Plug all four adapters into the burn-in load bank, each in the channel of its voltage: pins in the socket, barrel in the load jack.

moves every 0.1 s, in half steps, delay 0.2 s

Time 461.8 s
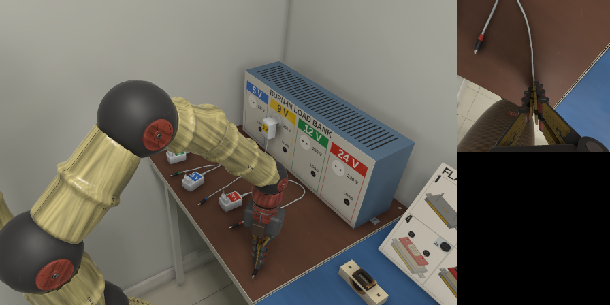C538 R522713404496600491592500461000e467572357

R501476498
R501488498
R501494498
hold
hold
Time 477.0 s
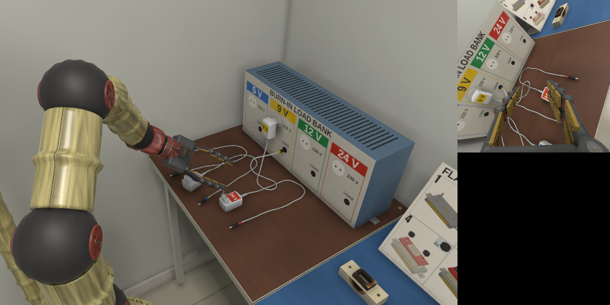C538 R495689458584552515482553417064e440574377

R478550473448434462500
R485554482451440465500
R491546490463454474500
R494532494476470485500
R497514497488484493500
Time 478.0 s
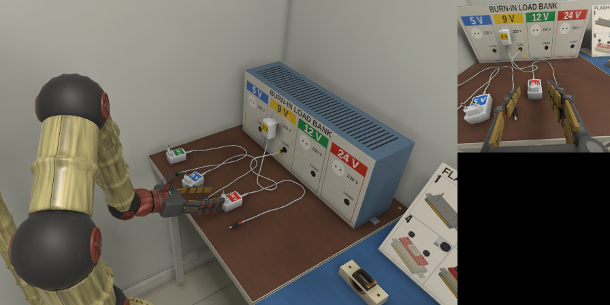C538 R489705453579538548552500414064e438581380

R534526517
R536528517503498499500
R532524516
R522516510
R513508505500500500466
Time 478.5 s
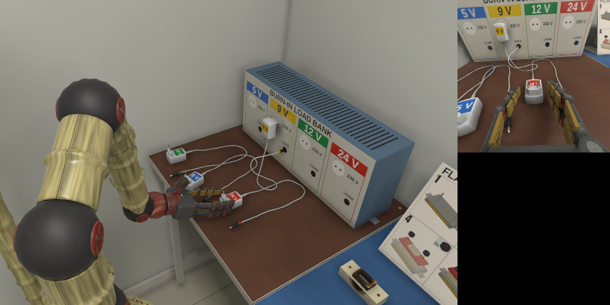C538 R497712457579537548552500415064e442586386

R504502499
hold
hold
hold
hold
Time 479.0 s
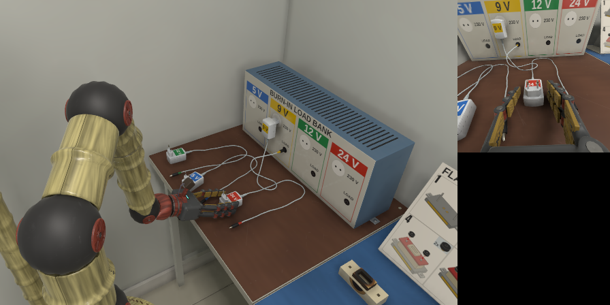C538 R500714458579537549552500415057e444589389

hold
hold
hold
hold
R501494498
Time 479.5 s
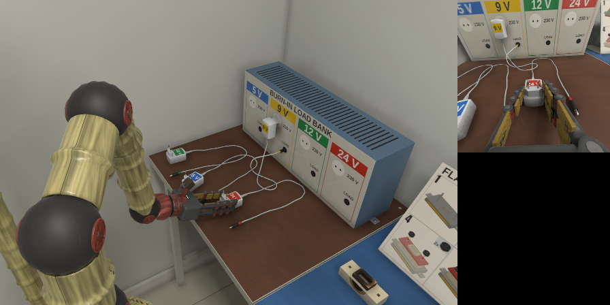C538 R500714458579537549552500415042e444589389

R501486498
R499474497502502501500
R499460496511506506500
R499452497522514510500
R499456496542528519500
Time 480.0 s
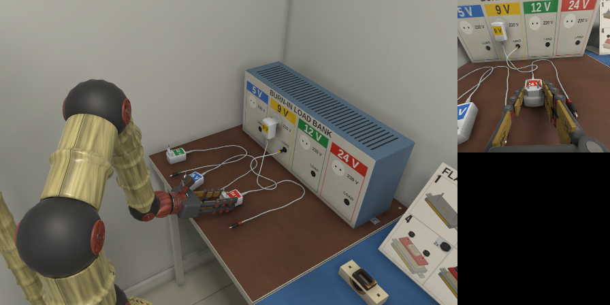C538 R500711458579538548551501414042e444587387

R499466497561540526500
R499476496574546531500
R499480496584550533500
R501486492589550530500
R501490492590550526500
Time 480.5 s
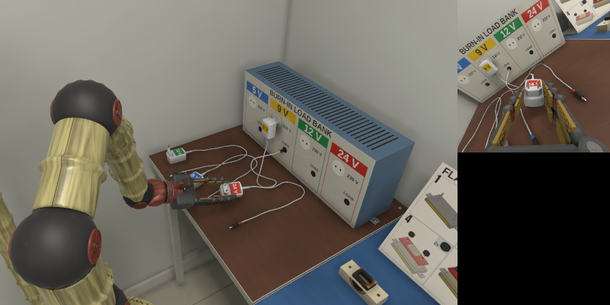C538 R500702458586533538511562422042e441586382

R498494493591548524500
R498496493592546521500
R499500491594544517500
R498502493595542513500
R498506493596540511500
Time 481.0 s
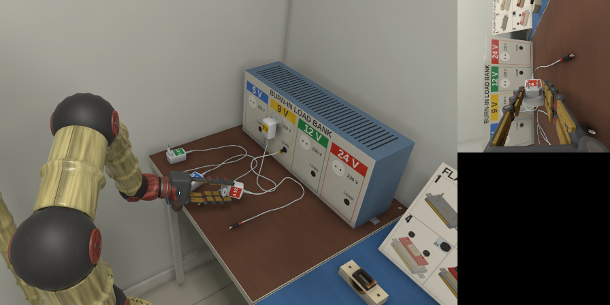C538 R500701456593527524475596491042e439592384

R498510493597540508500
R498512493600538504500
R500514494599536502500
R500516494596534499500
R500516494589530496500
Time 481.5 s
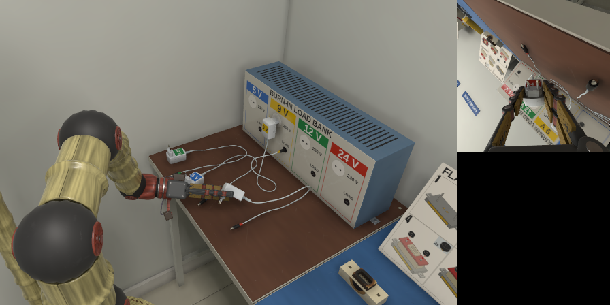C538 R499704455598519508482559579042e437604388

R499514496568522495500
R499508496544514495500
R499502496522506497500
hold
R499494497502500501500
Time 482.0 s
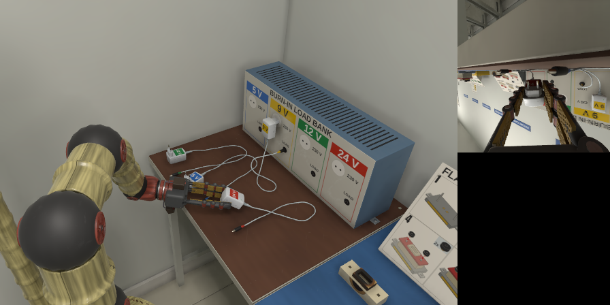C538 R499709455599514497503501600042e436615393

hold
hold
R501502498
R501508498
R500516500501500503500
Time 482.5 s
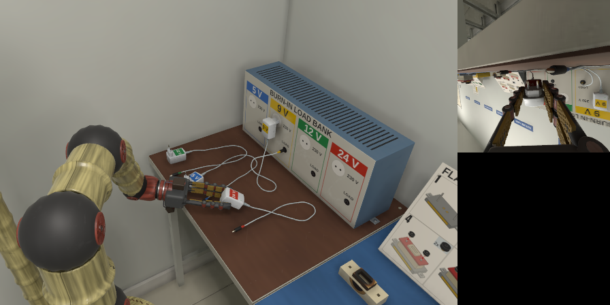C538 R499709455599514497503500600042e436615393

R500520500
R500516500501500503500
R501510498499500502519
R499504497
hold
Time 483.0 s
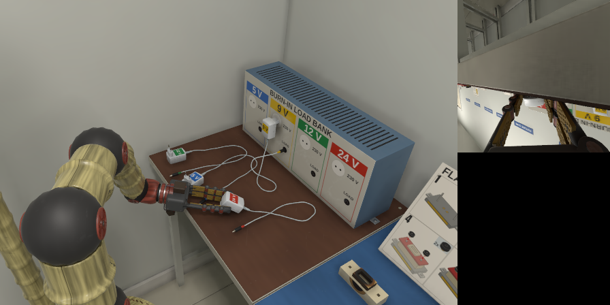C538 R499714455599516497504499600042e436618395

hold
hold
hold
R501494498501500503500
R499492497501500509500
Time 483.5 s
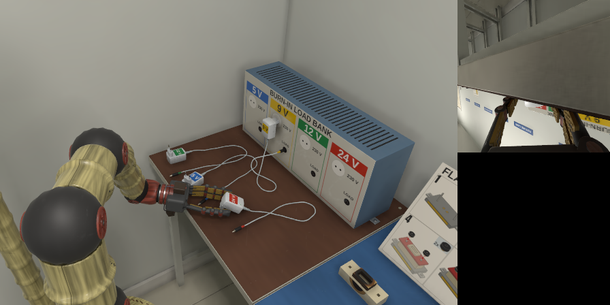C538 R499714455599516496504500600061e436618395

R499488497501500520500
R499484496502502535500
R499478496501502549500
R499478496502500558500
R499480497503500563500
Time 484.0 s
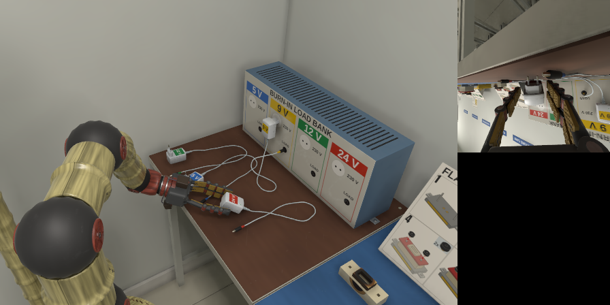C538 R499712455594535496504500600061e438611390

R499484497502500565500
R498486499501500566500
R501490498503500567500
R503494497504502565500
R503496497502502560500
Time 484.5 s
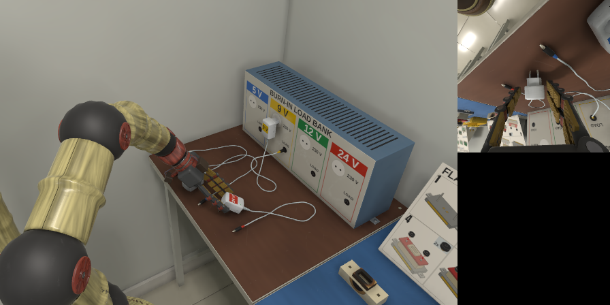C538 R499709455558581497504501600061e446590374

R503500499502500554500
R503502499501500543500
R501500496502500529500
R499498497501500515500
hold
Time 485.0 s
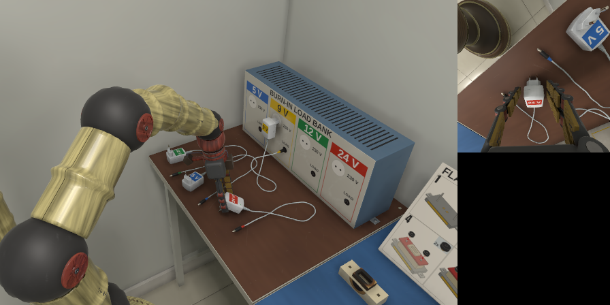C538 R500709455513599500504500600061e457583373

hold
hold
R501498496
hold
R502498494
hold
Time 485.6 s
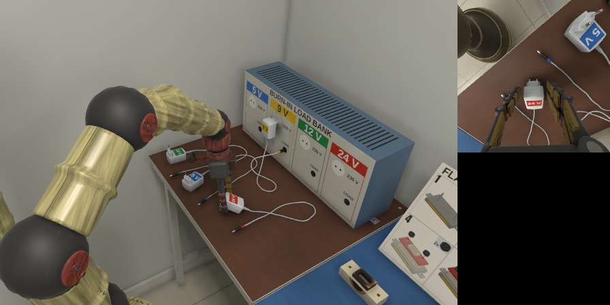C538 R500709455511599499504500600061e458583373

hold
hold
R498494499500502500500
R497490501501502498469
hold
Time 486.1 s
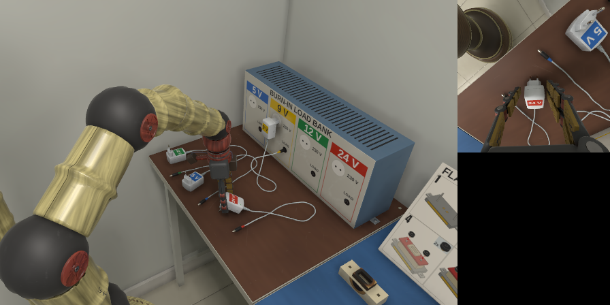C538 R500709455510599499505500600061e458583373

hold
hold
hold
hold
hold
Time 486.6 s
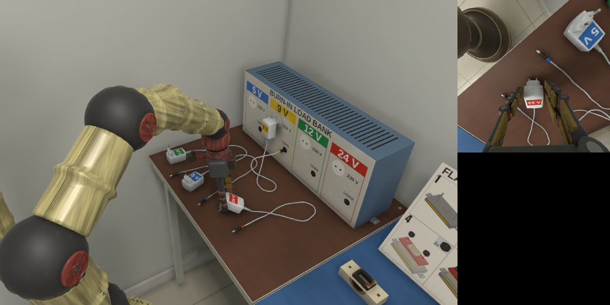C538 R499708455511599499505500600043e458583373

hold
hold
hold
hold
R499486496
R501474496
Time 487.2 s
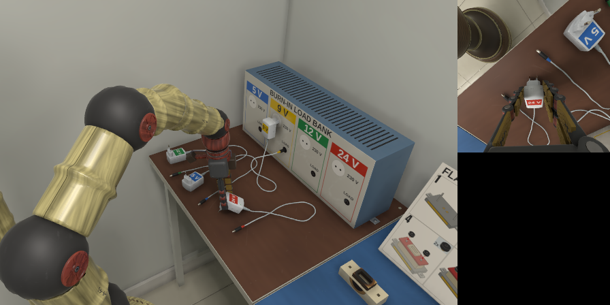C538 R499708455511599499505500600042e458583373

R503456499499494497500
R504446499498484493500
R511444500496462482500
R518448498491442471500
R527454497485428465500
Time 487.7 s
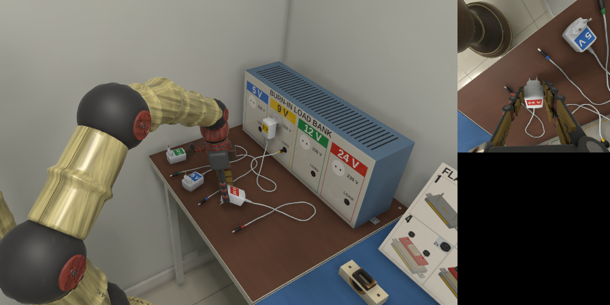C538 R500699455515599500496501600042e456580370

R534460493478418460500
R540464489474414459500
R544464484471416457500
R548466479466416458500
R551470476462418459500
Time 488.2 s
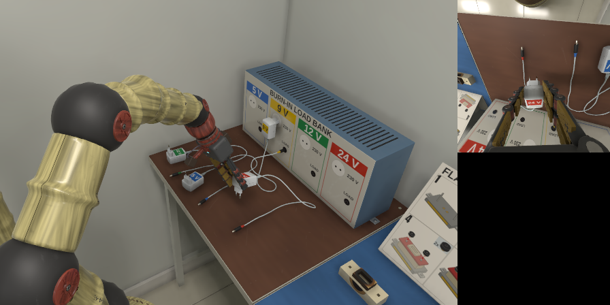C538 R511688454549587507431534564042e450576361

R554474473456420458500
R559476472452420457500
R563476472449422458500
R566480471447426459500
R568482471442428460500
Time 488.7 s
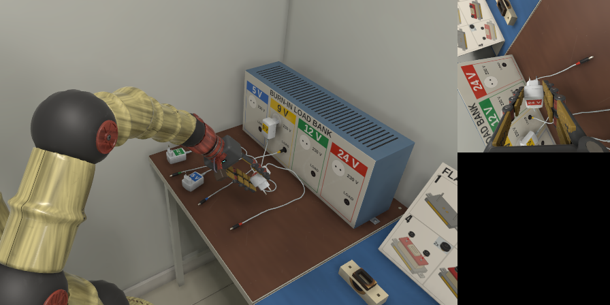C538 R526681448568570520432571483042e448574352

R569486474438428459500
R571488481438428460500
R571492485436430460500
R571496492435432462500
R570498502435432462500
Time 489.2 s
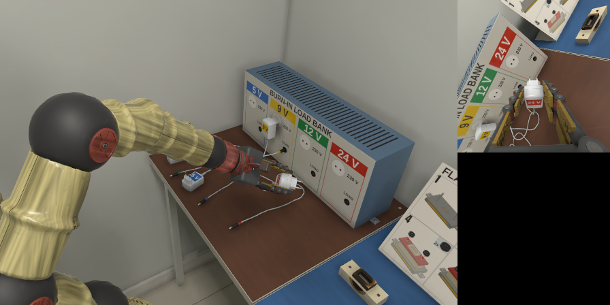C538 R543679443573560532486559421042e450573349

R566498511441438464500
R562500516451448470500
R556500520467464480500
R549498522481478489500
R536496517
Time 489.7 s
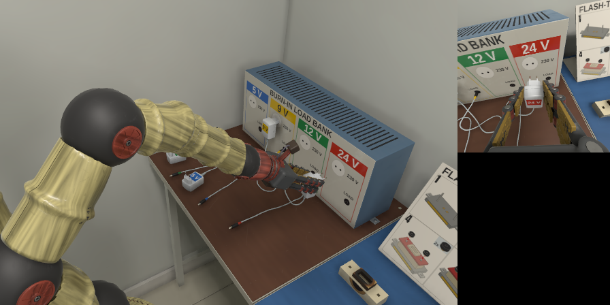C538 R561679446570557542547507412042e458573354

R524496511499498497500
R511496504
hold
hold
hold
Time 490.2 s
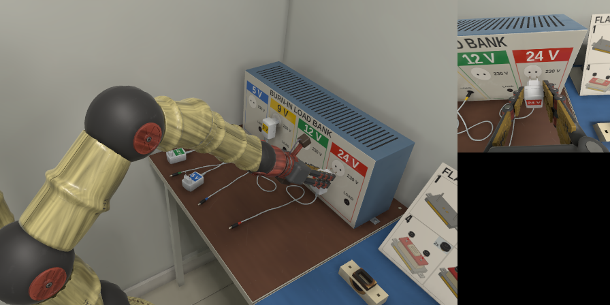C538 R568679451570557543553500415042e463575358

hold
hold
R499496497
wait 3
R503496499
R508494503497500501500
R512494507496498501500
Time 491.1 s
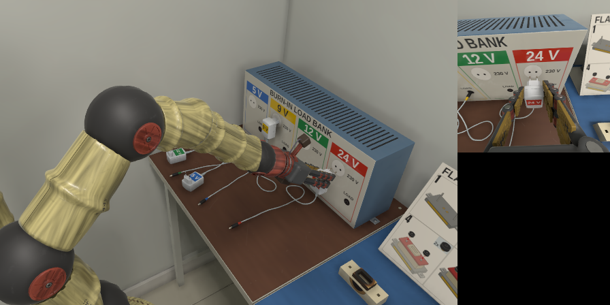C538 R568679451570557543553500415042e463575359

R517496511496498501500
R518496509
R518494509
R513494505
R511496504
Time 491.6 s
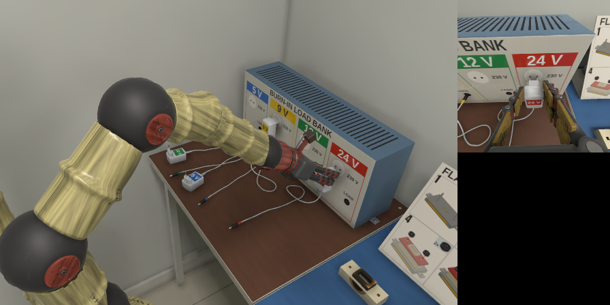C538 R572679453569559542553498415042e468574363

hold
R504496501
hold
hold
R509496503
R516496508
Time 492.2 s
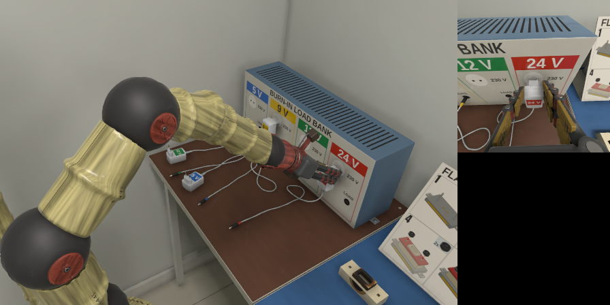C538 R573679454569559542553498415042e469574364

R522496510
R523496513
R524496511501500498500
R515496505
R506496500
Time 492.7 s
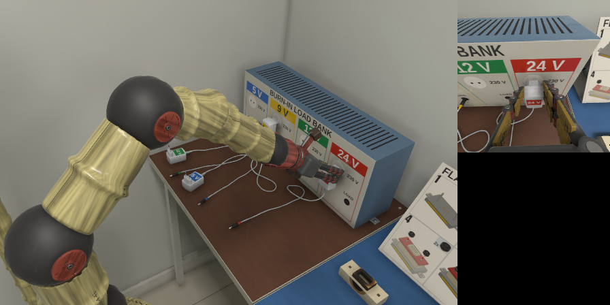C538 R575679456568560542553498416042e471574366

R498496495
R496496494
R496496494
hold
hold
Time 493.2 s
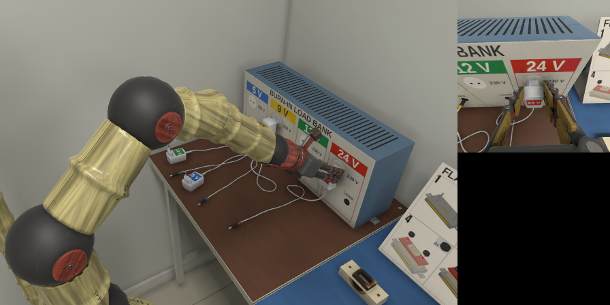C538 R575679456569559542554498416042e470574364

R499496496
R499496496500500500519
R501496496
hold
hold
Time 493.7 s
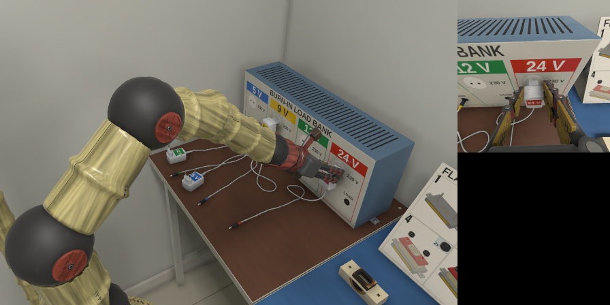C538 R575679455569559542554498416042e470574364

hold
R499498497
hold
hold
R497496497
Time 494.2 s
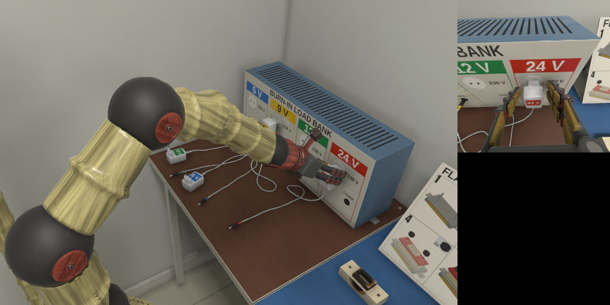C538 R575679455569559542554498416061e470574365

R487492489
R473488482500500500467
R451482470
R431484462496502501500
R412490462489504502500
R399502468482506504500
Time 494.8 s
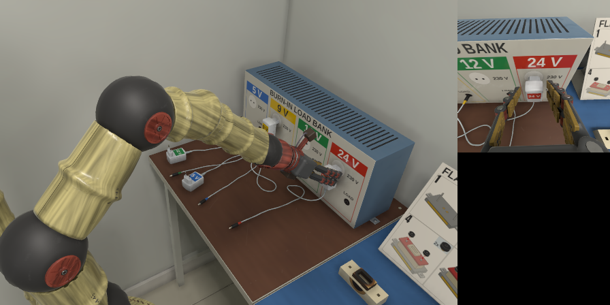C538 R567677451569559542553498416061e462570358

R392518476473506511500
R389532479466506517500
R392544482463504527500
R395550483464502536500
R407556487467502543500
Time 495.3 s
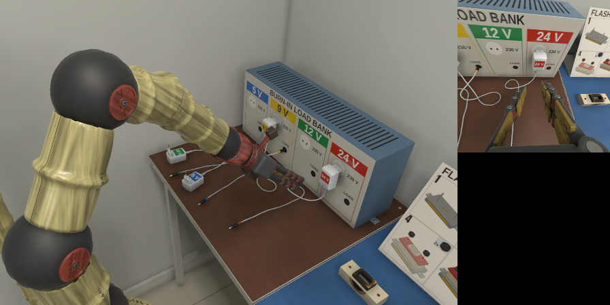C538 R542679444567569527550485415032e456560358

R421562488471502551500
R431566492475502557500
R441572493481504563500
R450574492484504567500
R466560494492504557500
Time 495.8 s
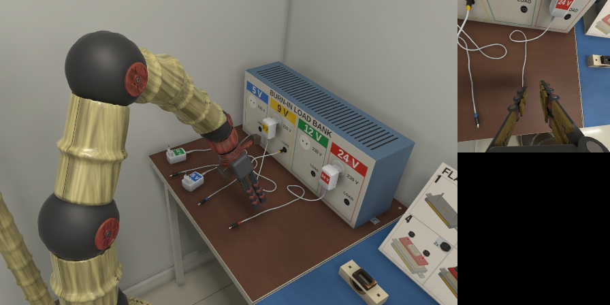C538 R519695441534594502556481419028e459559369

R482540498498504540500
R491518497501504522500
hold
hold
hold
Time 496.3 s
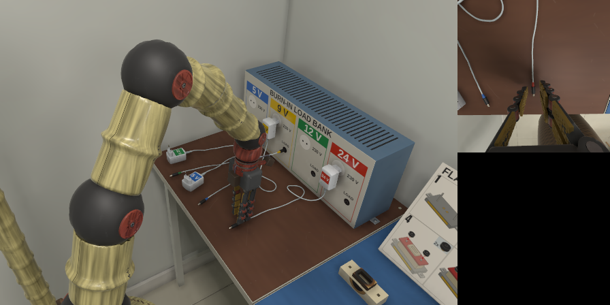C538 R511709440493600494557499418028e472567380

R501506498
R501512498502500501500
R501520498
R501524498
R499526497
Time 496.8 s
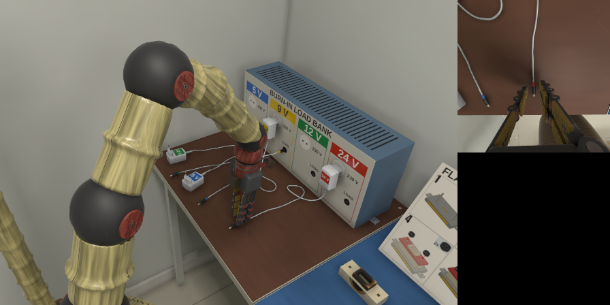C538 R510710440492600494556500417028e473568381

R501522498
R499516497
R499508497
R499508497
R499508497499500502472
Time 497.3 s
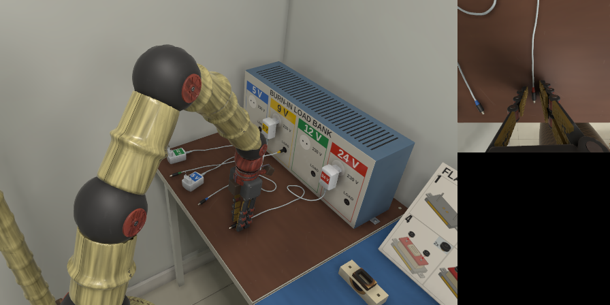C538 R511716440492600495556500417028e475570384

hold
R499506497501500503500
hold
hold
hold
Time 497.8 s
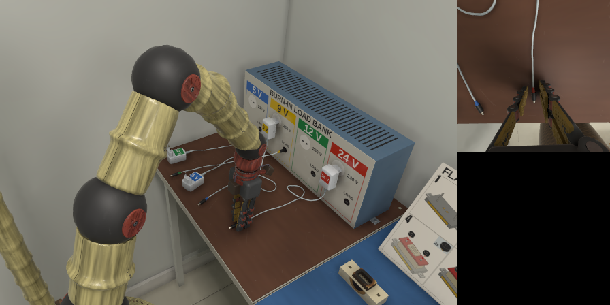C538 R511716440493600495556500417028e475570384

hold
hold
hold
hold
hold
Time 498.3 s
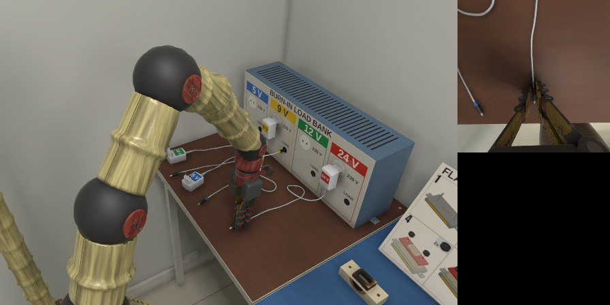C538 R511717440493600495556500417010e476570384

hold
R496496499
R496484499500502500500
R501466498500510500500
R506450496501520498500
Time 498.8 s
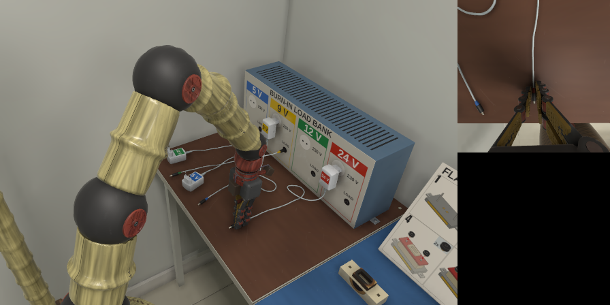C538 R510716441492600495555500417009e475570384

R515444495501544498500
R525444496501566496500
R534450493501582496500
R540456489501590496500
R548462485501594498500
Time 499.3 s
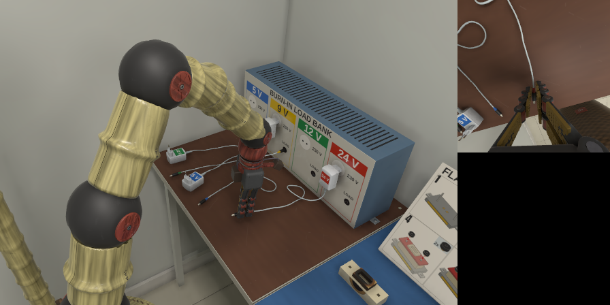C538 R514704440493600499519500402009e472566377

R554466481501594498500
R559474477502594501500
R563478474502594501500
R566484475502594501500
R570488476504594501500
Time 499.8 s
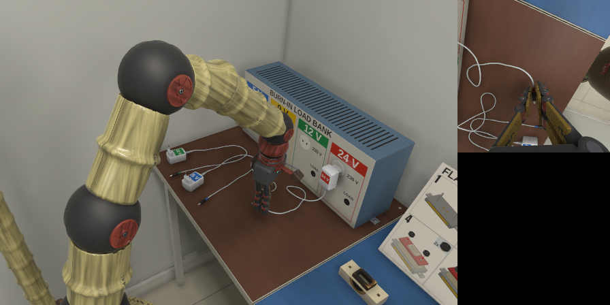C538 R531695435496600505430501429009e475563370

R573492480505594504500
R576494483504594506500
R577498487504594506500
R577502492506594506500
R577504500508594507500
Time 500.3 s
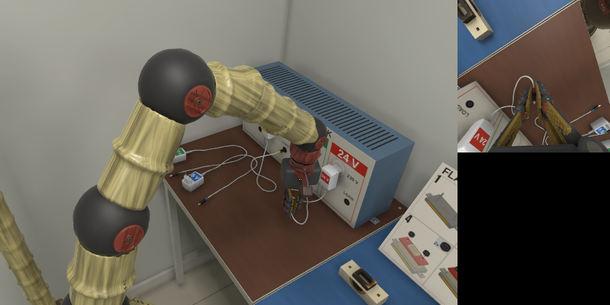C538 R549694431498599510400498501009e481565368

R576506508507592509500
R572510518507584509500
R567510526506570506500
R558510527505548504500
R548508526504526501500
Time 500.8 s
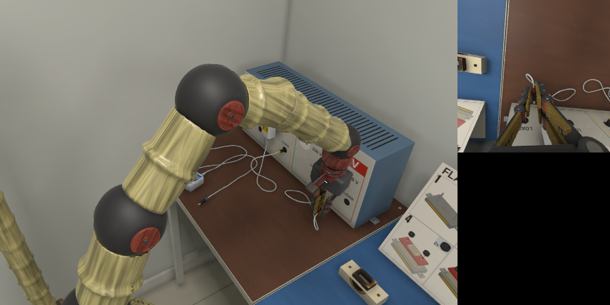C538 R569697434501599516434489574010e493572371

R533506520
R521502514501502498500
R509498505
hold
hold
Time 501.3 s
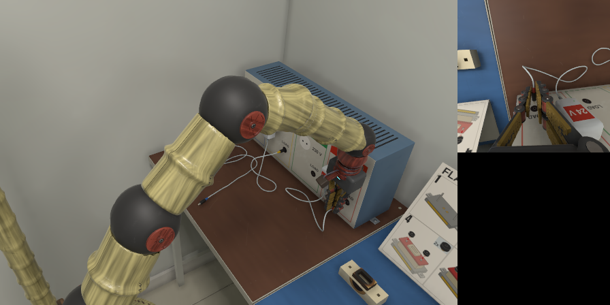C538 R580699440502599517448487584009e502579375

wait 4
R498496499
hold
hold
hold
R502496501
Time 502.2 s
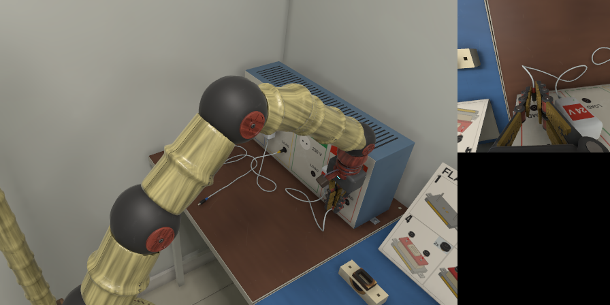C538 R580699440503599517448487584009e502579375

R506496502
R509496503502500501500
R510496502
R508498501
R506500502
R505502504
